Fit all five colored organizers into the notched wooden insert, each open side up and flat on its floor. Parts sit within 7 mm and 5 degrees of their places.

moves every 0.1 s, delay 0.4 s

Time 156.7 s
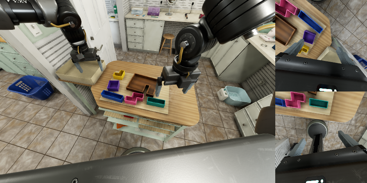C552 R536580310500600500599500513110e597501319 L431594362500600500401500487110e403511308 E493552

hold
B501500495
B505500484
B511500467
L503500502 B516499452
R503501503 L504501504 B519499441
R504501502 B521499435
B522499432
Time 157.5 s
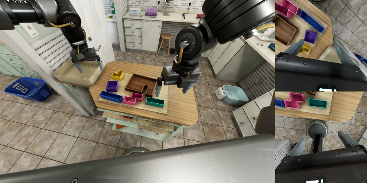C552 R536580310500600501599500513110e598501321 L431594362500600500401500487110e404511309 E493552

B521499432
L500499498 B519499437
B517499446
B514499459
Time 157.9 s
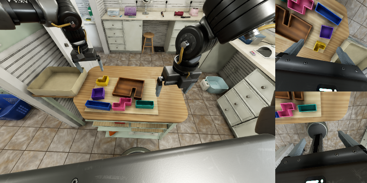C552 R536580309500600500599500513110e597501319 L431594362500600500401500487110e404511308 E493552

L499500499 B509499474
R498499499 L497500498
R497499498 L496499497
R497499497
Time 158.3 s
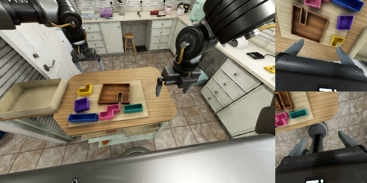C552 R536580309500600500599500513110e597501319 L431594362500600500401500487110e403511308 E493552

hold
hold
hold
hold
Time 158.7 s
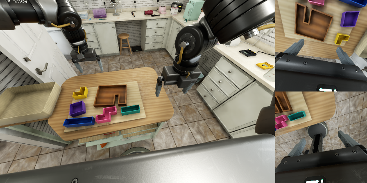C552 R536580310500600500599500513110e597501320 L431594362500600500401500487110e404511308 E493552

hold
hold
hold
B500500500
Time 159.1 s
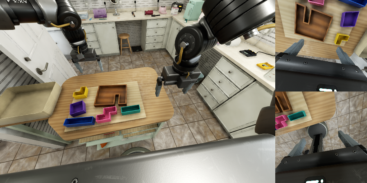C552 R536580310500600500599500513110e596501319 L431594362500600500401500487110e403511308 E493552

E510502
E536506
E568511
E593515
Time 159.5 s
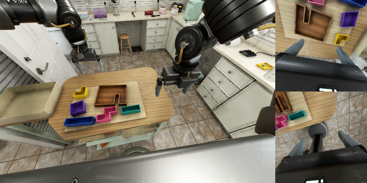C552 R536580310500600500599500513110e597501320 L431594362500600500401500487110e403511308 E493552

E600516
E585513
E553508
hold
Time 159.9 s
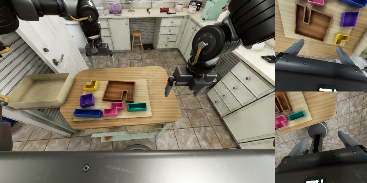C554 R553580300500600500600500490110e614501296 L462593375500600500400500510110e423510329 E506555

hold
hold
hold
hold
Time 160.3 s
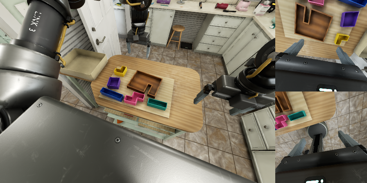C557 R570579283500600500593500462110e628500262 L505593381500600500407500538110e454509347 E522557

hold
L495503496500504500460
L488507490500510500460
L476514482500518499460
L466519475500526499466
L458524469500531500500
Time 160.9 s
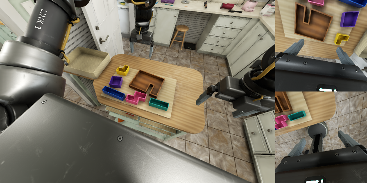C557 R571579283500600500592500461110e628500261 L506593381500600500408500539110e454509348 E523557

L455525466500533500500e455504499
L455527465500535500500e456506497
L456528465500535500500e457512497
L457531466500535501500e457526500
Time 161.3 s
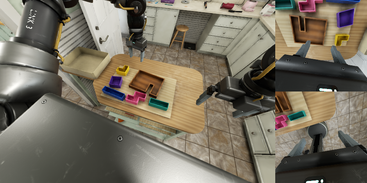C557 R571579283500600500592500461110e628500260 L495600372500600500424500565058e437511349 E523557

L459533468500535501500e460530500
L461537471499535500500e465532498
L464542473499534500500e467538498
L473542479500531500500e478538499
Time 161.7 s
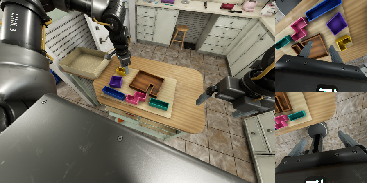C557 R571579283500600500592500461110e628500261 L475612357500600501467499594058e418517349 E523557

L482540486500527501500
L491531492500519501500e493529502
L497520497500511500500e495523501
L499509500500506500500e496512500
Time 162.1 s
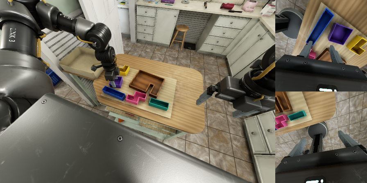C557 R571579283500600500592500461110e628500260 L460628345501600500517500599058e405532348 E523557

hold
hold
hold
L501506500500499500500
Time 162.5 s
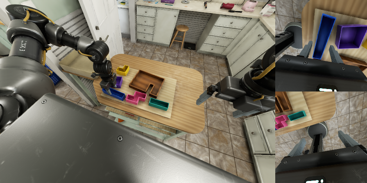C557 R571579283500600500592500461110e628500260 L456640342500600500541500591058e403542348 E523557

L501513500
L500516500
L500515501
L500510500
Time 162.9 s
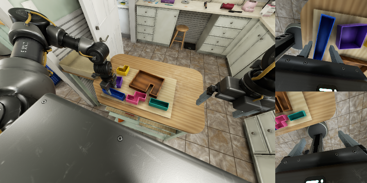C557 R571579283500600500592500461110e628500261 L456640342500600500542500591058e403542348 E523557

L500504499501500500497
L500501500
hold
L500500500500500500497
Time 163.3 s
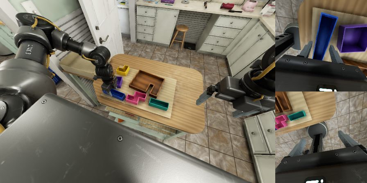C557 R571579283500600500592500461110e628500260 L456647342500600500541500591058e404547349 E523557

hold
L500500500500500500497
hold
L501499499500500500497
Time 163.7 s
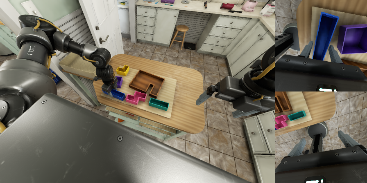C557 R571579283500600500592500461110e628500261 L456647342500600500541500591052e404547349 E523557

hold
L500500500500500500497
hold
L500500500500500500497
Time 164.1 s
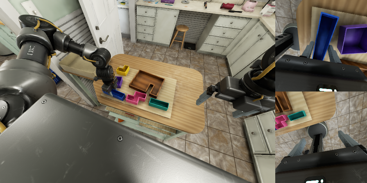C557 R571579283500600500592500461110e628500261 L456647342500600500541500591046e404547349 E523557

hold
L500500500500500500497
L500499500
L500493500500500500497
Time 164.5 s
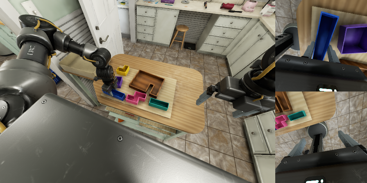C557 R571579283500600500592500461110e628500261 L456647342500600500541500591042e404547349 E523557

L500485500
L504473503500504500500
L509464507500509500500e503472500
L520470515500519500500
L529482522500529500500
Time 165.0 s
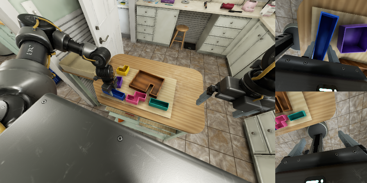C557 R571579283500600500592500461110e628500260 L456644342500600500541500591042e404545349 E523557

L534493526500534500500
L534498528500535500500
L534500527500535500500e537496509
L534500527500535500500e538494508
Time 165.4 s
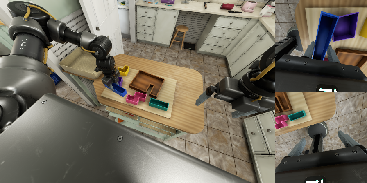C557 R571580283500600500592500461110e628500261 L464633349500600500564500577042e410537351 E523557

L534499526501535500500
L534499526501535500500
L534501527500535500500
L534502527500535500500
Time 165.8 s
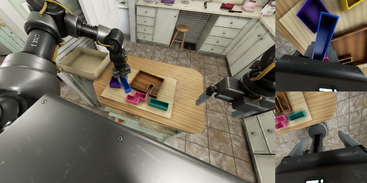C557 R571579283500600500592500461110e628500261 L478633360500600499594500535042e425534354 E523557

L530504524501532500500
L525506520501526499500
L517508513501517499500
L509509507501510500500
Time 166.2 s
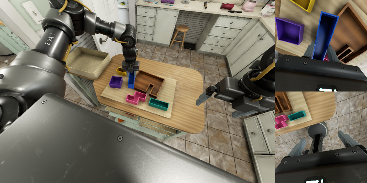C557 R571579283500600500592500461110e628500261 L493633372500600499599500483042e442534356 E523557

hold
L500502501
hold
hold
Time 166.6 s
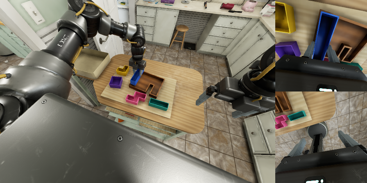C557 R571579283500600500592500461110e628500261 L501636378500600500590500456042e452536356 E523557

L499501499
L499503498499501500500
L499508498
L499514500
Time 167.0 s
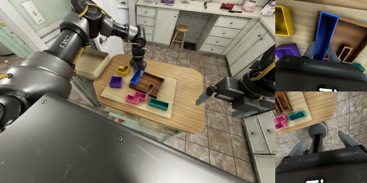C557 R571579283500600500592500461110e628500261 L501637378500600500589500455042e452537356 E523557

L498517501e504508500
L498517501
L499512500
L500508500
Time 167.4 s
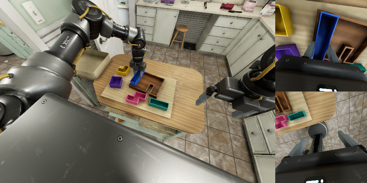C557 R571579283500600500592500461110e628500261 L501641378500600499589500455042e453539356 E523557

hold
hold
hold
L500501500500500500508
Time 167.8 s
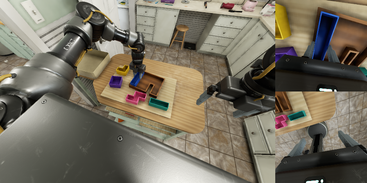C557 R571578283500600500592500461110e628499260 L500645378500600499589500455042e454541356 E523557

hold
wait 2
L500495500
L500488500501500499500
L502477497501502499500
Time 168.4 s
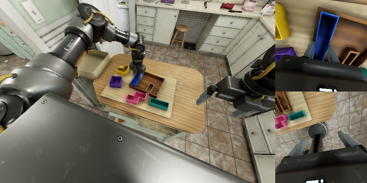C557 R571578283500600500592500461110e628499260 L500646378500600499589500455050e454542356 E523557

L505465491501506500500
L513467479500515500500
L524483461500527500500
L533497449500535501500
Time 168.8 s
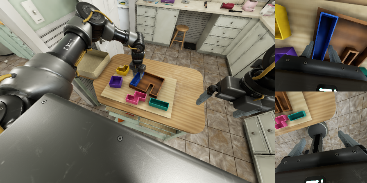C557 R571578283500600500592500461110e628499260 L500643378501600500589499454050e452538356 E523557

L535502447500537501500
L535502446500538500508
L534503446500538500500e541494488
L533503446499538500500e544495485
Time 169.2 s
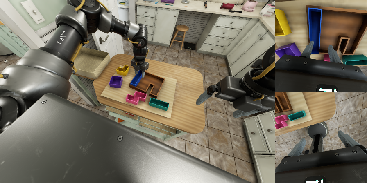C557 R571578283500600500592500461110e628499260 L508632366501600500572500430050e458530354 E523557

L533503446499538500500e543496483
L532505449499535500500e544500480
L528509456500530500500
L520512468500523500500
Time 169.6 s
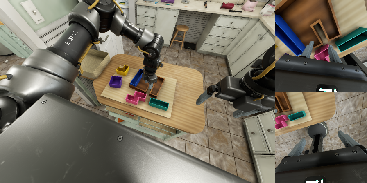C557 R571579283500600500592500461110e628500260 L523634343500600501523500403058e475528349 E523557

L511513483500513499500
L504510493499505499500
L500505499
L499501500500500500500
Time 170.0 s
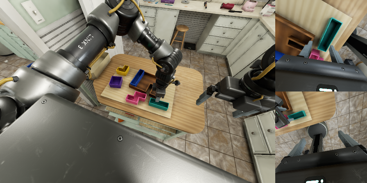C557 R571579283500600500592500461110e628500261 L535637323500600500474500403058e491530341 E523557

L500500500
hold
L500503500
L499509500
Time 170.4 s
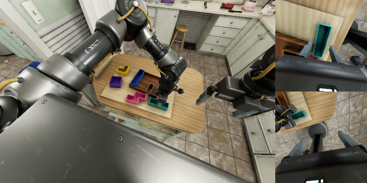C557 R571579283500600500592500461110e628500260 L537640320500600499467499406058e494532341 E523557

L498514501
L499515501501500500500
L500513500
L500507499
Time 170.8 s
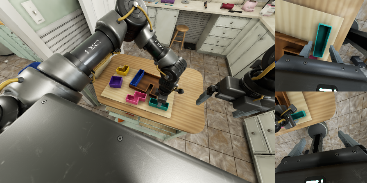C557 R571579283500600500592500461110e628500261 L537641320500600500467500406058e494533341 E523557

L500503500500500500497
hold
hold
L500499499500500500497
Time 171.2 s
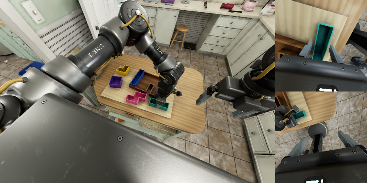C557 R571579283500600500592500461110e628500260 L537647320500600500467500406058e495537341 E523557

hold
L500500500500500500497
hold
L500500500500500500497
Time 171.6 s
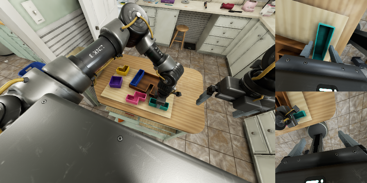C557 R571579283500600500592500461110e628500261 L537647320500600500467500406052e495538341 E523557

hold
L500500500500500500497
hold
L499500500500500500497
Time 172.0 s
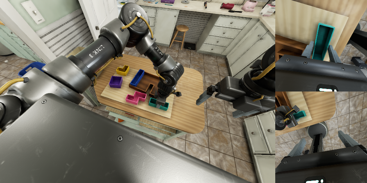C557 R571579283500600500592500461110e628500261 L537647320500600500467500406046e495538341 E523557

hold
L500500500500500500497
L500496500
L500490500500499500497
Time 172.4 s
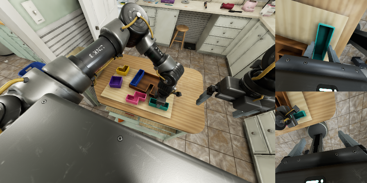C557 R571579283500600500592500461110e628500261 L537647320500600500467500406042e495538341 E523557

L500480504500494500500
L500469511500487500500
L500466518500479500500
L500474524500472500500
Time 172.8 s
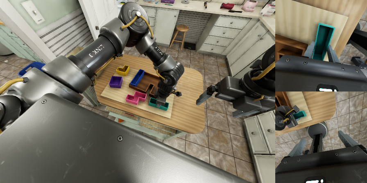C557 R571579283500600500592500461110e628500260 L537646320500600500467500406042e495536341 E523557

L500483528500467500500
L500491528500466500500e489499506
L500496528499465500500e492503505
L500499529500466500500
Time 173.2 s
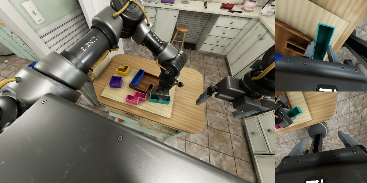C557 R571579283500600500592500461110e628500261 L537633327500600500496500400042e489529343 E523557

L500500529500466500500
L500500528500466500500
L500502526500468500500
L500503524501471500500
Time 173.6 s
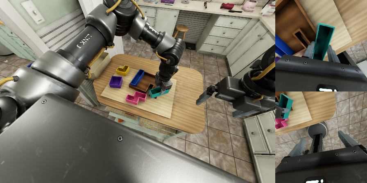C557 R571579283500600500592500461110e628500261 L537631340500600500546500411042e484530345 E523557

L500503518501478500500
L500504512500486500500
L500504506500493500500
L500502502500497500500
